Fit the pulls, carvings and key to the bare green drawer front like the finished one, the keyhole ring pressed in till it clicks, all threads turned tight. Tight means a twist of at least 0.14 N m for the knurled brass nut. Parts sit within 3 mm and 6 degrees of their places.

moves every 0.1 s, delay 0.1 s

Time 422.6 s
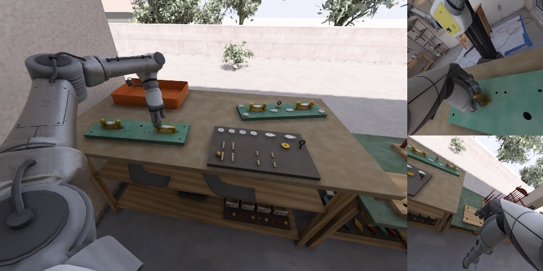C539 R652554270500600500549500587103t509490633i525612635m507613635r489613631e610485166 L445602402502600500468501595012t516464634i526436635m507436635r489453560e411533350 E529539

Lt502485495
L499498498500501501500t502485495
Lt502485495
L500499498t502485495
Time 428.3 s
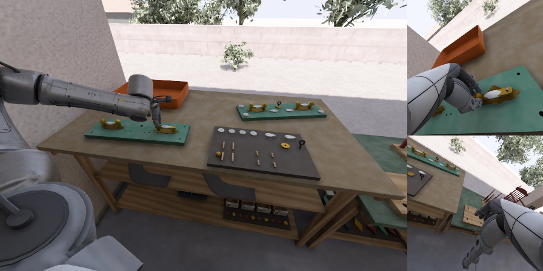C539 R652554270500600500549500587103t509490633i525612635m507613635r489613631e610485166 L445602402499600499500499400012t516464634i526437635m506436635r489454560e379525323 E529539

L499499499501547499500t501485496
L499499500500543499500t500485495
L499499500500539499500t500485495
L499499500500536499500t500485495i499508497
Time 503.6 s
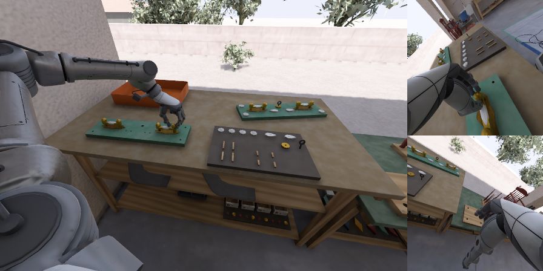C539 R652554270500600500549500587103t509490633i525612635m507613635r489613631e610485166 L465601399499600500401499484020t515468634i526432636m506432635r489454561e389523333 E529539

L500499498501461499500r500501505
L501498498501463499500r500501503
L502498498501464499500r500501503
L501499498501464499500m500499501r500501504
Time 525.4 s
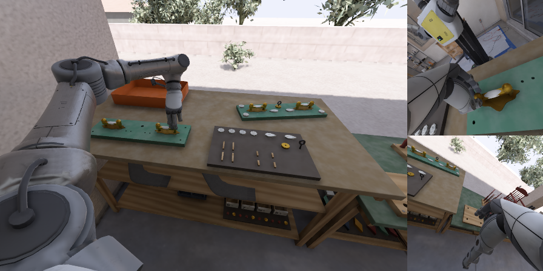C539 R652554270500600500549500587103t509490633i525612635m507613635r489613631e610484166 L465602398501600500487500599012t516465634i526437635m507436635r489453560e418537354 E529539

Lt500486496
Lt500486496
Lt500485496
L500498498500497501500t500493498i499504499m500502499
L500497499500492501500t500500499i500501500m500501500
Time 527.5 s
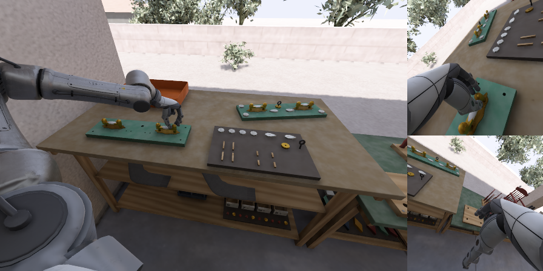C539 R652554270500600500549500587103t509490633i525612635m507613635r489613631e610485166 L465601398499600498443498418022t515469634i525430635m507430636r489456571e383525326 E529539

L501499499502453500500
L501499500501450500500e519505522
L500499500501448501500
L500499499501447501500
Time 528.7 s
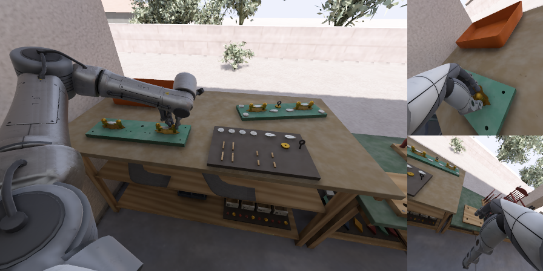C539 R652554270500600500549500587103t509490633i525612635m507613635r489613631e610484166 L465602398500600499578500437022t515469634i525430635m507430636r489456571e406530347 E529539

hold
Lt500499500m500501500
Lt501495500i500504500m500505500
Lt501494500i500505500m500506500
Lt501495500i500505500m500506500
Lt500500499i500505500m499501500
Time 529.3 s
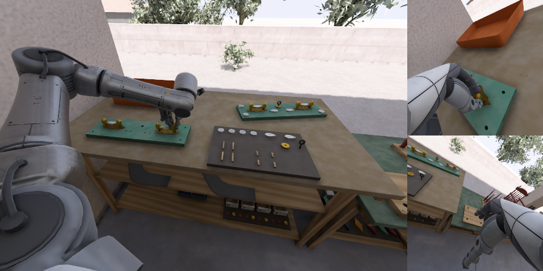C539 R652554270500600500549500587103t509490633i525612635m507613635r489613631e610485166 L465602398500600499578500437015t516465635i525434636m507434636r489456571e406530347 E529539

Lt500496499i500501500m499503499
Lt501490497i499503498m499505497r500500499
Lt501487497i499504498m500506497r500500497
Lt501488497r500500497
Lt501488497r500500497
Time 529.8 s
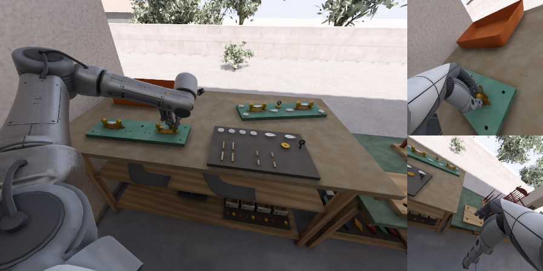C539 R652554270500600500549500587103t509490633i525612635m507613635r489613631e610485166 L465602398500600499578500437013t516464634i525435635m507436635r489456569e406530347 E529539

Lt501489497r500500497
L499499499501503500500t501489497r500500497
L499499499501508500500t501489497r500500497
L499499500500518500500t501489497r500499497
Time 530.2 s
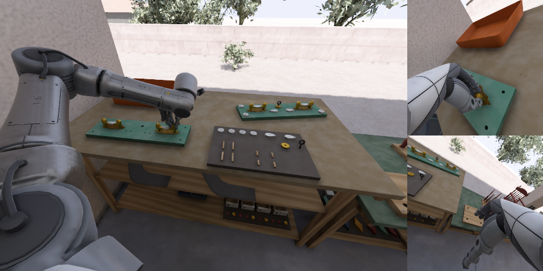C539 R652554270500600500549500587103t509490633i525612635m507613635r489613631e609484166 L465602398500600500576500435013t516464634i526435635m507436635r489456565e404530346 E529539

L499499500500528500500t500489497i499505499r500499497
L499499500500538499500t501488496r500499497
L499499500500547499500t501487496i499506498m500506498r500499498e466494473
L499499499500552499500t501485496
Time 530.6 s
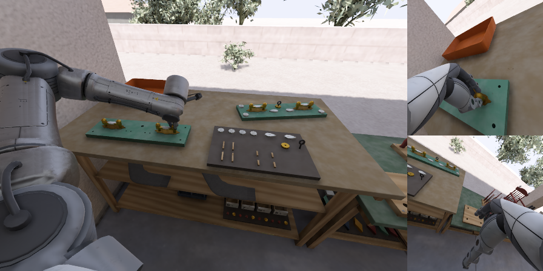C539 R652554270500600500549500587103t509490633i525612635m507613635r489613631e610485166 L465602398500600499539500408012t516464634i525436635m507436635r489455561e393529338 E529539

L499499499500554499500t501484495i499506498r500499499
L500499499500553499500t501485495
L500499499500551499500t501485495m500507497
L500499499500548499500t500485495
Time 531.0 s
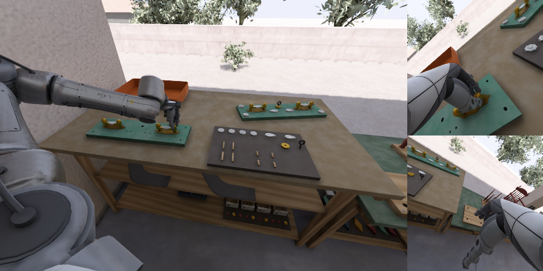C539 R652554270500600500549500587103t509490633i525612635m507613635r489613631e610485166 L465602398498600499463499407012t516463634i526435635m507436636r489454560e383526327 E529539

L500499500500542499500t500486496
L500499500500538499500t500486496
L500499499500537499500t500485495
L500499499500537500500t500485495
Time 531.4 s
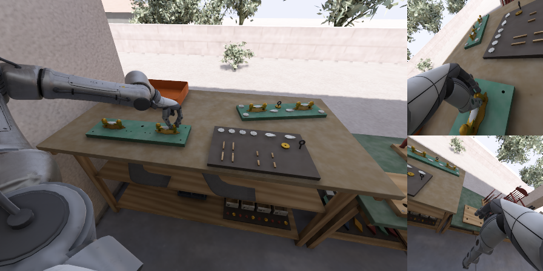C539 R652554270500600500549500587103t509490633i525612635m507613635r489613631e610485166 L465602398499600500416499445012t516464634i526435635m507436636r489454560e384525328 E529539

L500499499500538500500t500485495
L500499499499543500500t500485495
L501499498499549500500t500486495i499507497e529513530
L501499498499553500500t500486495
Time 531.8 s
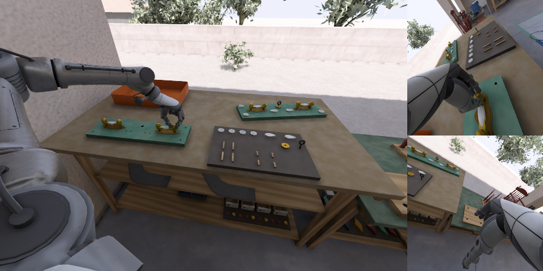C539 R652554270500600500549500587103t509490633i525612635m507613635r489613631e610485166 L465602399500600500400500502012t516463634i526435635m507436636r489454560e392528336 E529539

L501499498500555501500t500485495
L500499498500554501500t500485495i498506498e544516533
L500498498499554501500t500485495
L500498498499549502500t500485495e542511523
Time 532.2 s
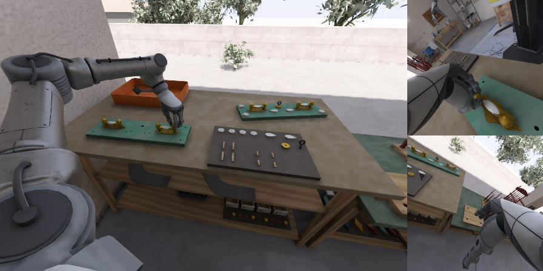C539 R652554270500600500549500587103t509490633i525612635m507613635r489613631e610484166 L465602398501600501432500573012t516464634i526436635m507436635r489454560e408535349 E529539

L500499498500541502500t500485495m499506497
L500498498500531502500t500485496
L499498498500522502500t500485496
L499498498500513502500t500485495m500505498
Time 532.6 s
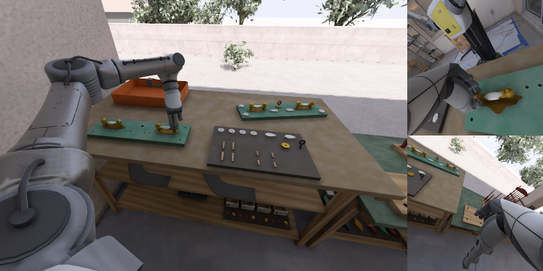C539 R652554270500600500549500587103t509490633i525612635m507613635r489613631e609484166 L465602398502600500479500598012t516464634i525436635m506437635r489454560e417537353 E529539

Lt500484495
Lt500485495
Lt500485495
Lt500486496
L500498498500497501500t500494498i500503499m500502499e503497501
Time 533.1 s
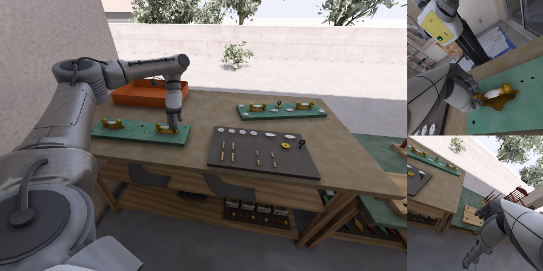C539 R652554270500600500549500587103t509490633i525612635m507613635r489613631e609484166 L465602398501600500487500599012t516464634i525436635m507437635r489454560e418537354 E529539

L500497498500491501500t500501500i500499500m500499500
L499496498500481501500
L499497499500471501500m500499500
L498498499500461500500t500499500i500499500m500499500
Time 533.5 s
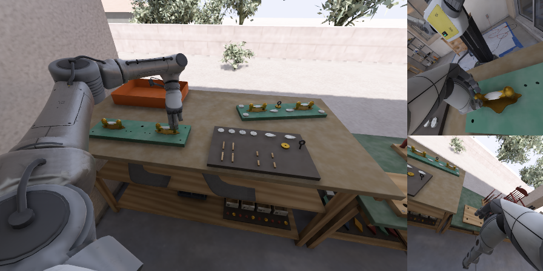C539 R652554270500600500549500587103t509490633i525612635m507613635r489613631e609484166 L465601398500600500467500595016t516467635i525435635m507436635r489454560e414536352 E529539

L498500499500453500500t500501500i500498500m500498500e466491481
L498500499500448500500t500503499i500497500m500496500
L499499499500447500500i500498500m500497500
L499499498501447499500m500497500r500501502e463483470
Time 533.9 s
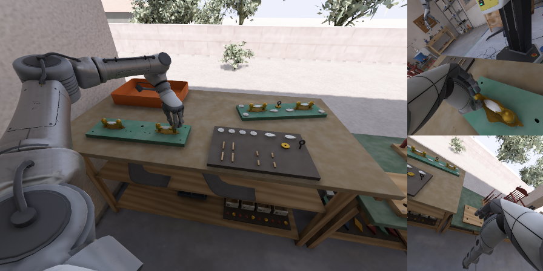C539 R652554270500600500549500587103t509490633i525612635m507613635r489613631e610484166 L465601398499600500414499551020t515469634i525432635m507432635r489454560e398531342 E529539

L499499499501447499500t500500501i500499500r500501506
L498499499501451500500r500502508
L498499498501456500500t500499500r500502507
L499499498501460499500r500501505
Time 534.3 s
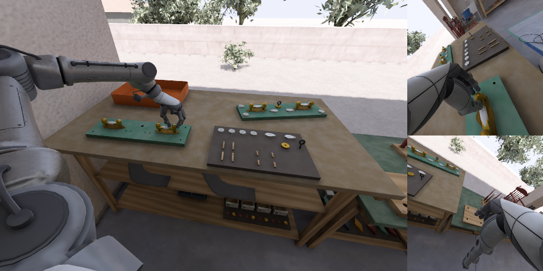C539 R652554270500600500549500587103t509490633i525612635m507613635r489613631e610485166 L465601399499600499402498480023t515469635i525431635m507430635r489456567e387525331 E529539

L500499498501462499500
L501499498501463500500
L501499498501463500500
L501499499502460500500
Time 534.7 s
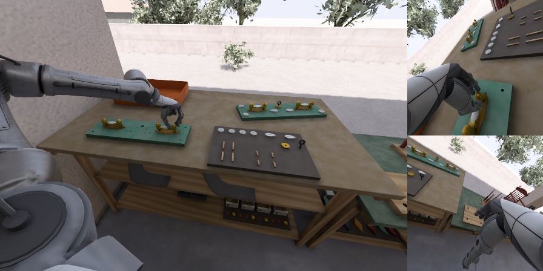C539 R652554270500600500549500587103t509490633i525612635m507613635r489613631e610485166 L465601398499600498428498431022t515469634i525431635m507430635r489456571e382525326 E529539

L501499499502456500500
L501499499502452500500e513504516
L500499500501449500500
L500499500501447501500
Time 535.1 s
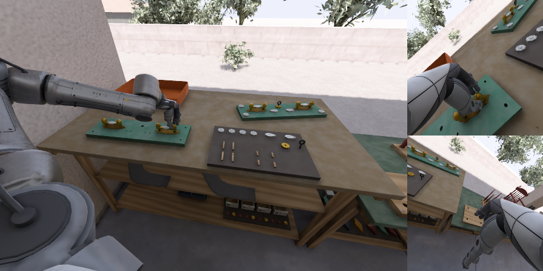C539 R652554270500600500549500587103t509490633i525612635m507613635r489613631e610484166 L465601398501600499487499401022t515469634i525431635m507430635r489456571e387527332 E529539

L500499499500448501500
L500499499500453502500e537504530
L500499499500460502500
L500499499500471502500
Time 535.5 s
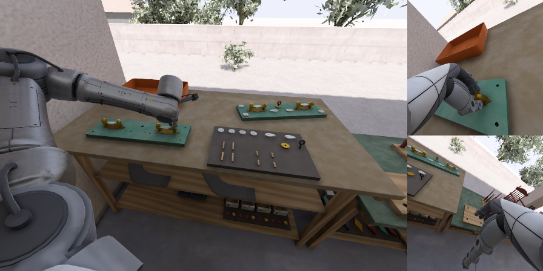C539 R652554270500600500549500587103t509490633i525612635m507613635r489613631e610485166 L465601398501600500555499417022t515469634i525431635m507430635r489456571e400529343 E529539

L500499499500480502500
L500500499500487501500
L500500499500491501500
L499500499r500500501
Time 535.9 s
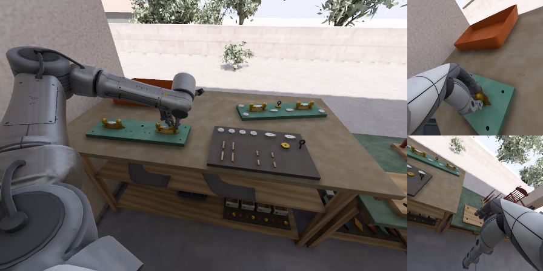C539 R652554270500600500549500587103t509490633i525612635m507613635r489613631e609484166 L465601398500600501576500435022t515469634i525431635m507430635r489456571e405530346 E529539

hold
L499499499500500500500
hold
Lm500501500
Lt501496500i500503500m500504500
Lm500505500
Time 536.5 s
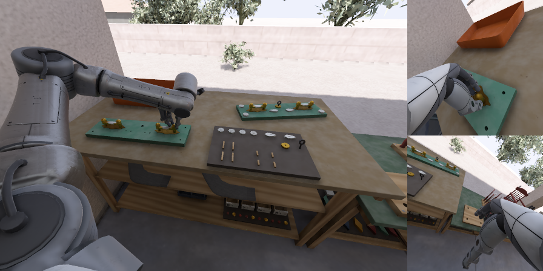C539 R652554270500600500549500587103t509490633i525612635m507613635r489613631e610485166 L465601398500600500578500437022t515469634i525431635m507431635r489456572e406530347 E529539

Lt501496500i500504500m500505500
Lt500501500i500504500m500505500
Lm500500499
L500500499t500499500i500499500m500501499
